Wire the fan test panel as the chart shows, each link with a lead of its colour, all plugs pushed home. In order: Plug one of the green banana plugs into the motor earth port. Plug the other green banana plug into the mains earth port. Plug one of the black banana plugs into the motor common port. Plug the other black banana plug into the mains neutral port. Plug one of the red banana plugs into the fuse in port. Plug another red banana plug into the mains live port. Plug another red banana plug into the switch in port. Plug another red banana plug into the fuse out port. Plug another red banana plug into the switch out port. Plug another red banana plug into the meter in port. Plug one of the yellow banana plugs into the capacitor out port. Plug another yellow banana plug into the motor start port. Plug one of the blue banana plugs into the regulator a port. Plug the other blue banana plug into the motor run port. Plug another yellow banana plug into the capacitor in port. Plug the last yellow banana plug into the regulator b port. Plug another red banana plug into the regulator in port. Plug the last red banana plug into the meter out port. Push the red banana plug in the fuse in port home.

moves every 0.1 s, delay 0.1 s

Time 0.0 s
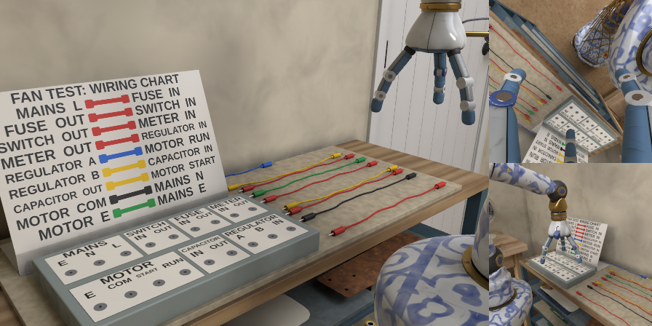C520 R576547442500600501445500417142t500418647i571541647m429541647e616462375

hold
R500495500t500506500i495497500m505497500
R500488500t500512500i490494500m510494500
R500488500t500511500i490494500m510494500
R500494500t500509499i491495499m509495499
Rt500506500i491495500m509495500
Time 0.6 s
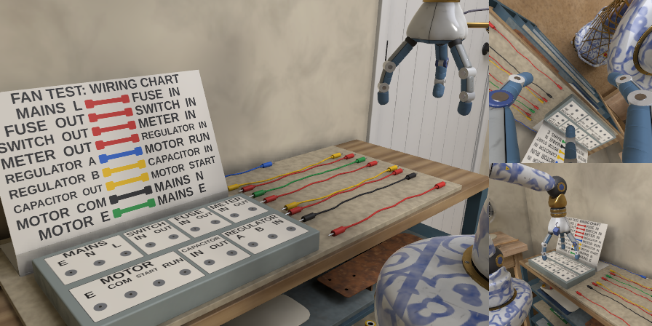C520 R576543442500600501445500417123t500430647i560535647m440535647e617462374

Rt500505500i490495500m510495500
Rt500506500i490494500m510494500
R500499500t500507500i490494500m510494500
R500493500t500508500i490494500m510494500e500494500
R500485500t500508500i490494500m510494500e500485500
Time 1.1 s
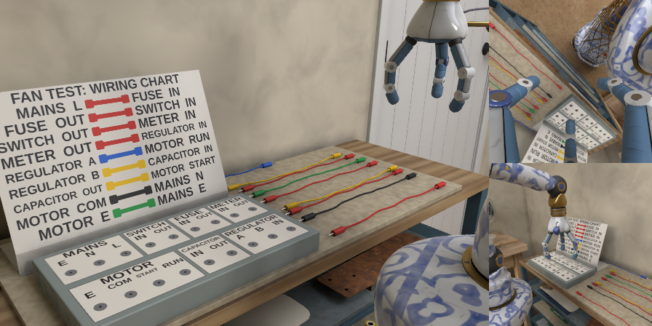C520 R576543442500600501445500417094t500440647i546526647m454526647e617462374

R500478500t500508500i490494500m510494500e500479500
R500474500t500508500i490494500m510494500e501478500
R500474500t500508500i489494500m511494500e501478500
R500477500t500511500i489494500m511494500e500478500
R500483500t500512500i489494500m511494500e498478501
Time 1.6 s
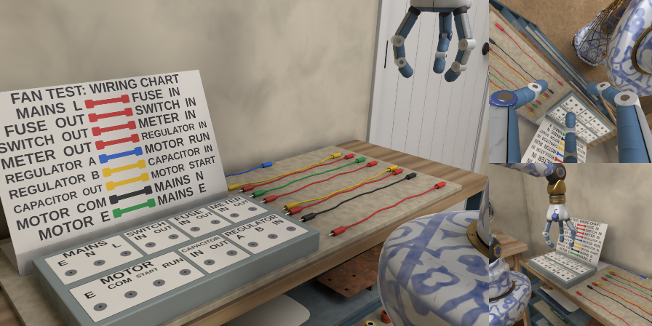C520 R576530442500600501445500417058t500455647i529517647m471517647e618450374

R500491500t500512500i490494500m510494500e498485501
Rt500512500i495497500m505497500
Rt500513500i496498500m504498500
Rt500507500i498499499m502499499
Rt500508497i487492494m513492494
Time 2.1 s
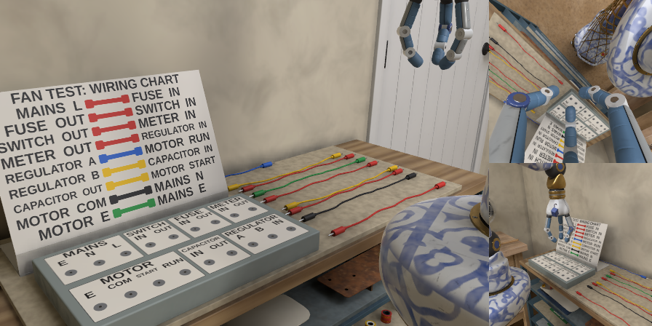C520 R576528442500600501445500417031t500474647i519511647m481511647e617447374

Rt500502500i499499500m501499500
Rt500506498i495497498m505497498 B504496491
Rt500515494i485491491m515491491 B511489475
Rt500501501i504502502m496502502 B519481457
B525475443
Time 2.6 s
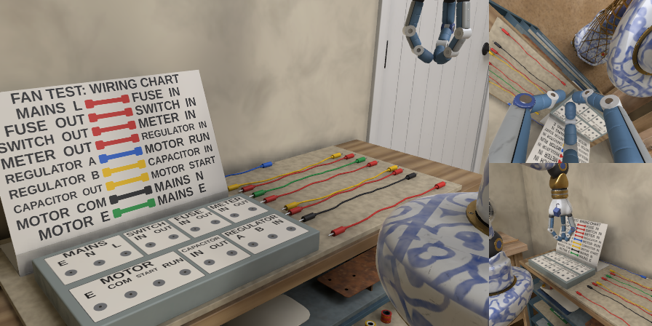C520 R580527449500600501439501420004t500486643i507504641m493504641e617447378

Ri511507505m489507505 B529472435
B529472435
B526475441
B520480454
B512488472
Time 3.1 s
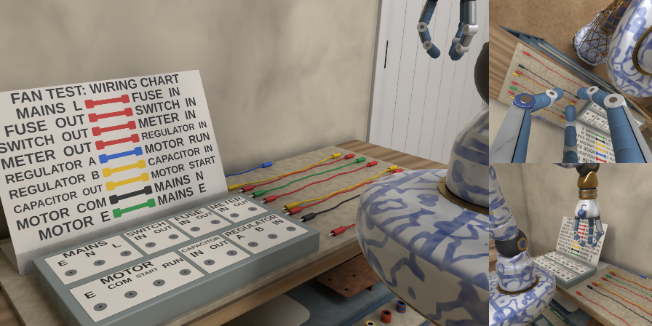C520 R594528470500600500425500434026t500479647i518510646m482510646e616447391

hold
hold
hold
hold
hold
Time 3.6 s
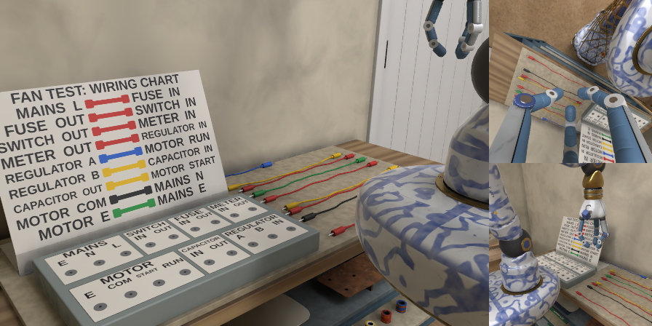C520 R597528472500600501423500436026t500479647i518511647m482511646e616447395

R500500500
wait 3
R499498502500502500500
R496496505501507499500
R492493510502512498500
R487490514503517497500
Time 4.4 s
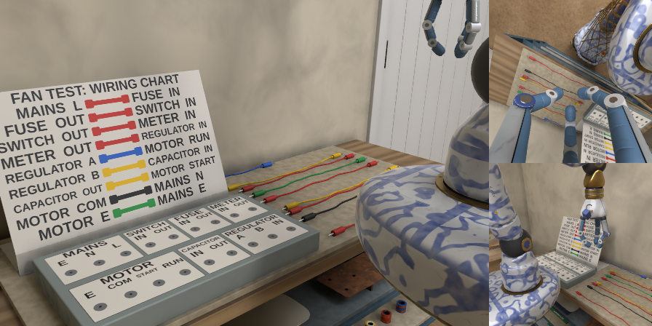C520 R596527474501600501419502442026t500479647i518511647m482511646e614446396

R482488518504522497500
R476489522505527498500
R471490526506531498500
R465493529506534499500
R458498531506536500500
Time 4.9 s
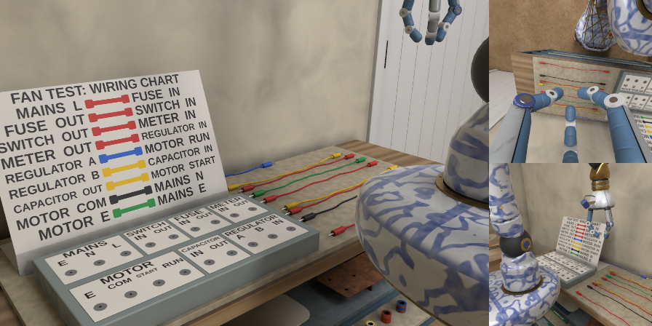C520 R585521485508599507402509484026t500479647i518511646m482511646e597442404

R452505532505538502500
R448513532504540503500e455505534
R444521531503542505500e459509538
R442529529502543506500e464514542
R440536526500543507500e466518543
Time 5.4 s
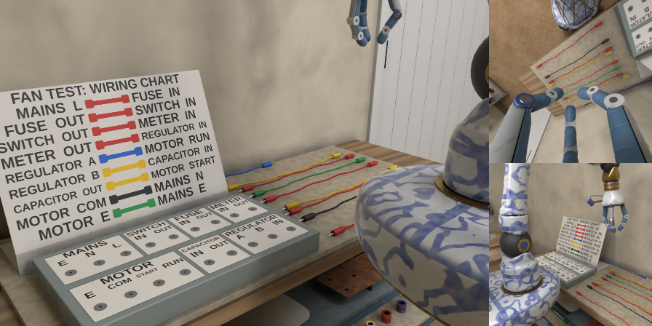C520 R558527501509599508415504553026t500479647i518511647m482511647e574446423

R441542522498544509500e470522544
R443546518495544510500e475525544
R446547513493543509500e481528543
R450546510491541509500e486529541
R455543506490539509500e490529537
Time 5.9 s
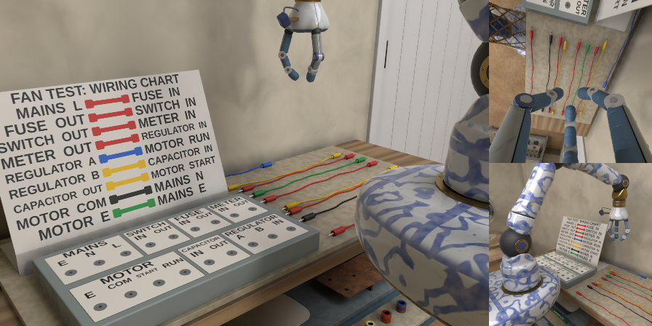C520 R528550510498600495476504597026t500479647i518511647m482511647e561460446

R460539504489536508500e493528533
R465534502489533507500e496526529
R470528501489529506500e499523525
R476522501490524505500e501520520
R482516500492519504500e501515515
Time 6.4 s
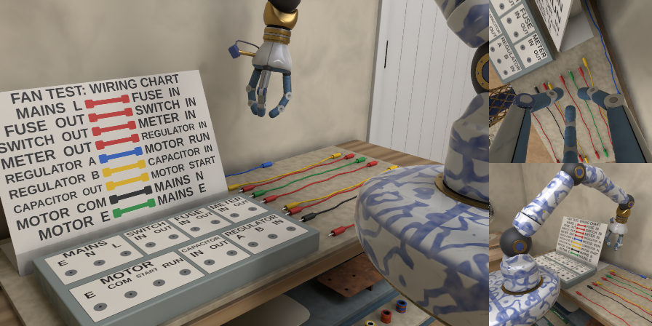C520 R508568511480596481533525591026t500479647i518511647m482511646e559473461

R489510500494513503500e502510510
R494505500497507502500e501505505
Re501502502
R500500500500500500500
hold
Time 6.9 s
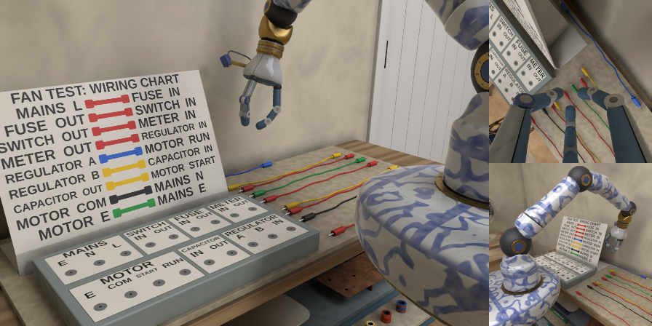C520 R504572511473594478546532583026t500479647i518511647m482511646e559476463

hold
R501498500501495503500
R504497500501488506500
R513499501502481510500
R521503502503475513500
R525507502505473515500
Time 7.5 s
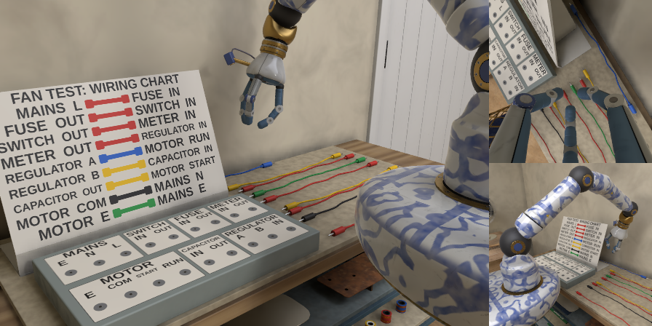C520 R507571511469592475526534591026t500479647i518511647m482511646e566476466

R523511502505473515500
R517517501505473516500
R511522501506473516500
R507525501507474517500
R504526500508475517500
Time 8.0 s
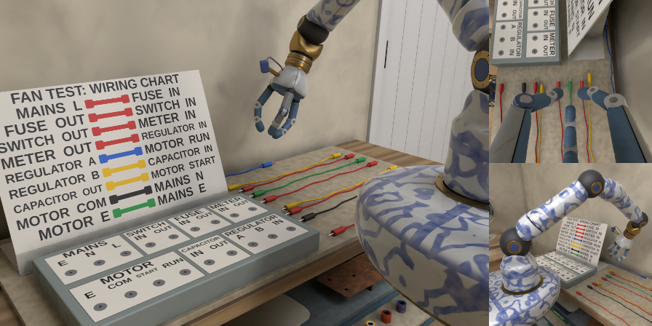C520 R516579512459585466471523593026t500479647i518511647m482511646e578484475

R502526500508476518500
R501526500509476519500
R501526500509476519500
R500526501510477519500
R500527501511478520500
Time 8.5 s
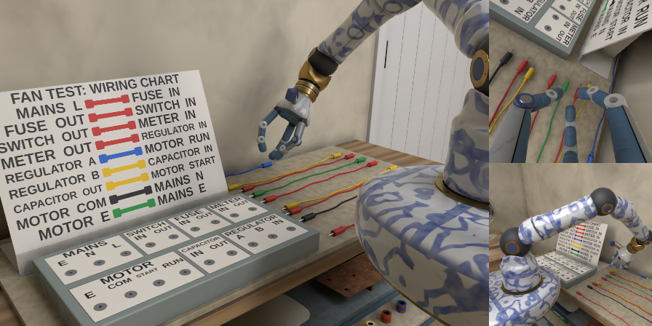C520 R517593512449575458431494572026t500479647i518511647m482511646e586501483

R500526500511479520500
R501522500509484516500
R500518500507489511500
R500511499504494506500
hold
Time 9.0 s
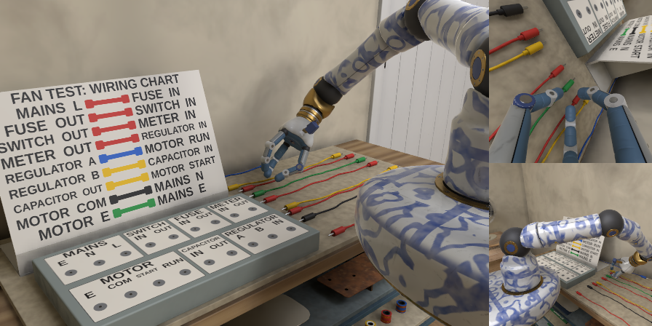C520 R517604512443567453419463546026t500479647i518511647m482511646e590516486

R500500500500500500500
hold
hold
R494502494
R488505489
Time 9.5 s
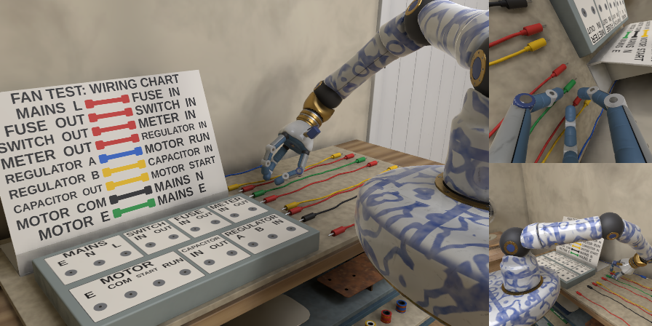C520 R516605511443567453419463546026t500479647i518511647m482511646e590516486

R486508488500499500500
R488510491
R491511493
R494511495t500503500i498499500m502499500
R498508497t500505500i496498500m504498500
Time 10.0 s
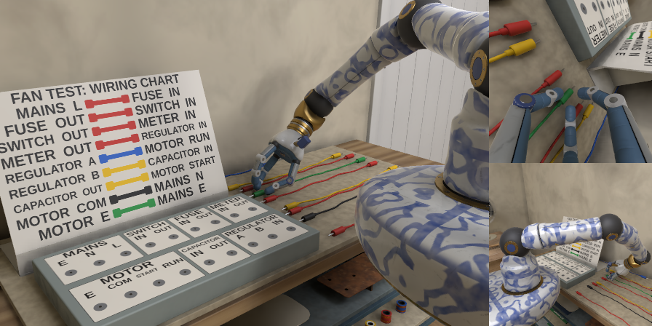C520 R510610506443567452419463545026t500479647i518510647m482510646e587518487

R500505500t500505500m504498500
R500504500t500505500i496498500m504498500
Rt500501500i499499500m501499500
R500503501500500500500t500503499i495497498m505497498
Ri495497497m505496497
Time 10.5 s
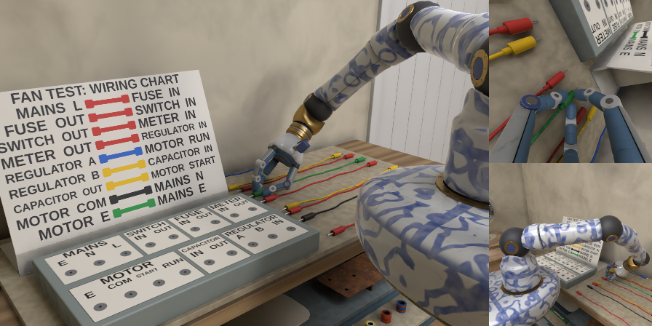C520 R510611506443567452419463545014t500487646i513508646m487509646e586519487

Rt500503499i495497498
Rm504496498
hold
R500494499
R500482497499500501500
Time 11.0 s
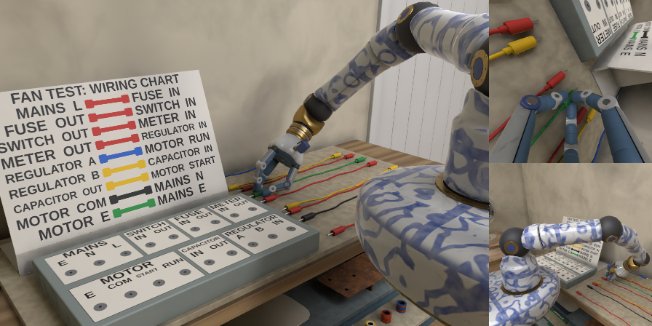C520 R510611506443567452419463545009t500487646i509505644m488509646e587519487

R503475486498500503500t500502499i501500500m502496498
R507475472498501504500i501501500m501496499
R509478461497501504500
R509482457496500504500t500502499m502497499
R505488459496500504500
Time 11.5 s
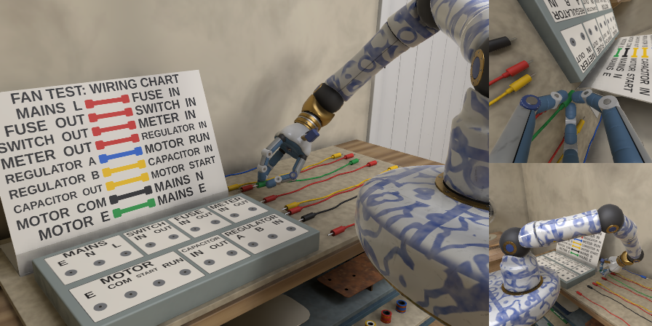C520 R513599491439561450421460547010t500487646i509506644m487508646e597506484

R500494465497500503500
R494500474498500502500
R491504483
R492505491499499501500
hold
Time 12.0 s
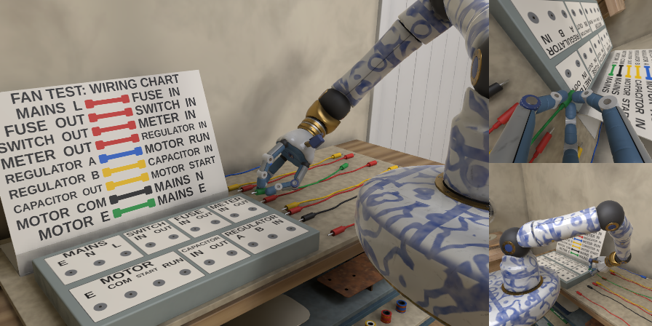C520 R511599479437558448423459549010t500487646i510506644m487508646e600505483

hold
hold
R500500500
R499504499
R498508499i501500501
R498508499500501500500t500501500m502498499
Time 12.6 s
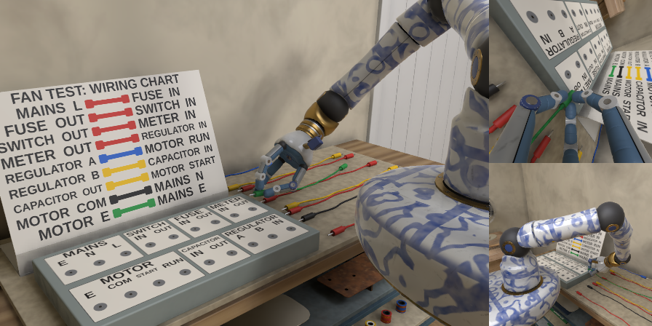C520 R510601479437557448423459548010t500487646i510506644m487508646e599507484

R499506499
R500505499i501501500m501498499
R499505499t500501500
R499505500m499497500
R500505500i499499500m499497500
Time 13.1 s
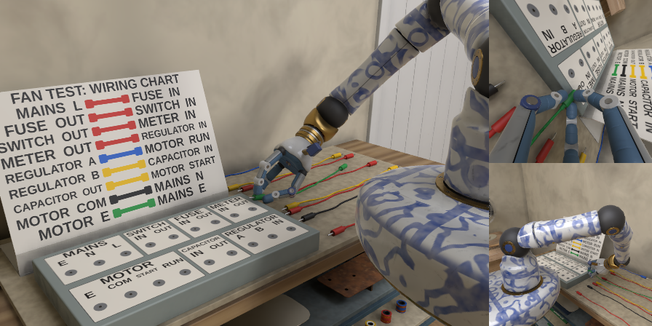C520 R510603479436557448423459549013t500486646i513507646m488509646e599508484

R502504501m499500501
R501504500m501500500
hold
Rt500499500
hold
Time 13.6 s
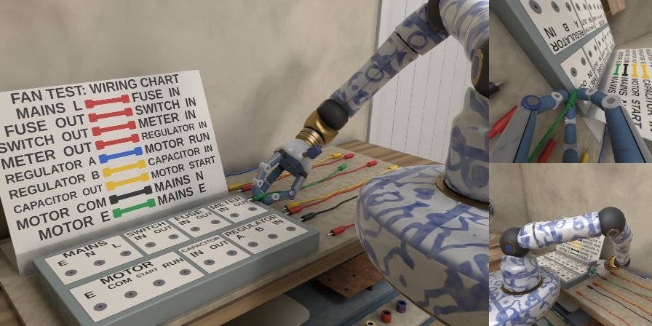C520 R510604479436557448423459549015t500487646i516510647m487507646e600510485

hold
R500501499t500504498i491494496m505497497
R500499500i490493496m506497497
R501492500
R502484501t500504498i490494495m506497497
R502479501t500505498m507497497
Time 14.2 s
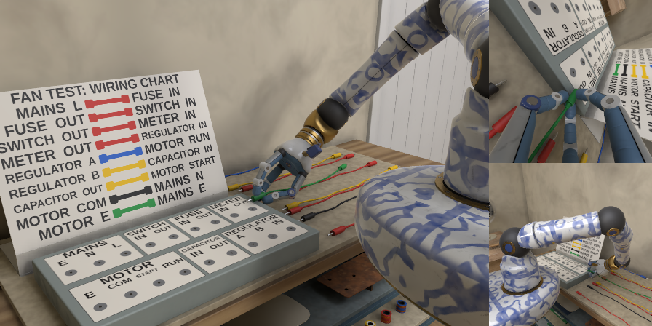C520 R510602479436557448423459549010t500488645i513507646m489506645e600507484

R501480501t500506497m508496496
R500488501t500507497i493497497m509495495
Ri492496496m510494494
Rt500507496i490496495m511493493
Rt500507496i489495494m512493493
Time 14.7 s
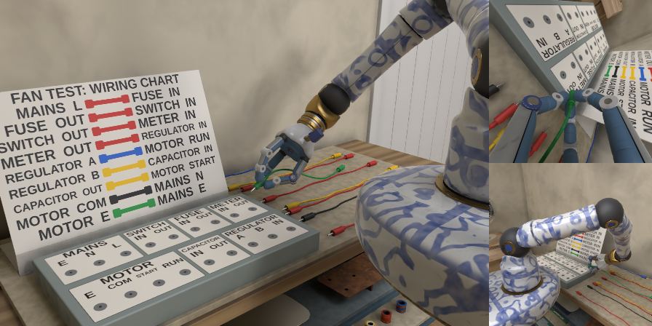C520 R511596480436558449423459549008t500489645i512507646m489505645e601502483

Rt500508496
R500496499
R499483498501500498500i490495495
R496469494503500496500
R489459484505499494500
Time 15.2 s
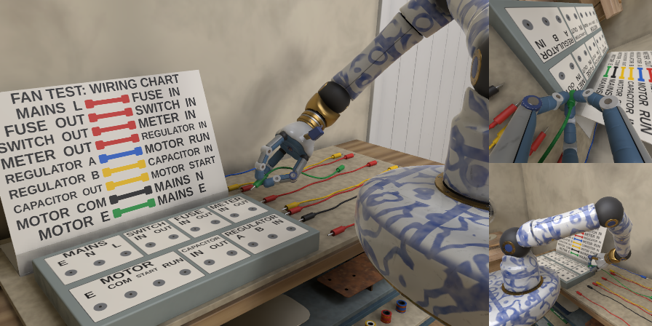C520 R511593479437558449423459549008t500490645i511507645m489505645e601500482

R481454474506499492500
R477453467507500491500t499509495i488494494m513492492
R475454464508500491500t499511494i486493492m515490490
R475456463508499491500t499512493i484492491m517489488
R475457463507499491500t499512493
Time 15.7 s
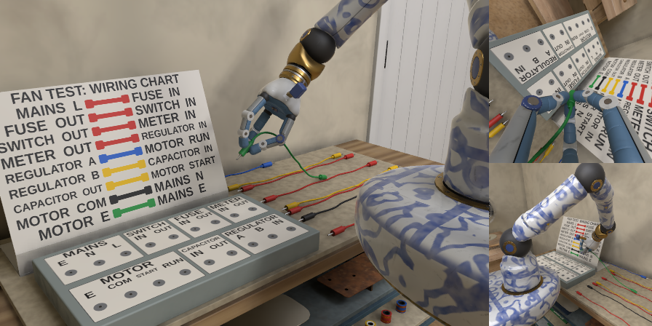C520 R501568465447574458417466544007t500490645i511507645m489505645e588467462

R474458463507500491500t499512493
R474459462507500491500t499512493i485492491
R473460461507499491500
R472462460507499491500
R471466458507500491500
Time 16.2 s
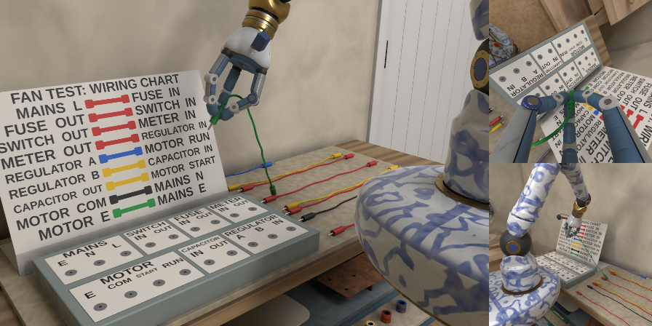C520 R487547445461586468411475539007t500490645i511507645m489504645e575450436

R470471455508500491500
R469481452508500491500
R468493451507500491500t499512493i486492492m518490488
R469510452507500491500t499512493
R471524453507499491500t499508496i492495496m513493492
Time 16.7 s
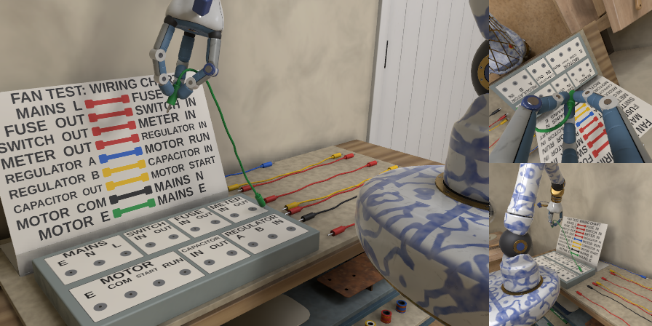C520 R472538421477595480408485536007t500490645i511507645m489504645e560450426

R474534456508499492500t499508495i491495495m514493491
R476540460508500492500t499510495i489493494m515491490
R478545464508500491500t498512493i486492492m517490488
R480548466507500491500t498513493i485492491m518490488
R481550468507500492500t498513493
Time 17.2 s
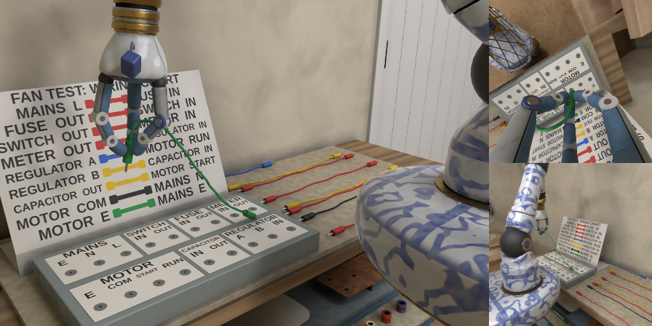C520 R459557400493600494406496534007t500490645i511507646m489504644e534464419

R483551470508500492500t498512493i486492492e454543477
R485553475508500492500t498512493
R488553480507499492500t498512493
R493546489505499493500t498512493
R498536496504500495500t498512493
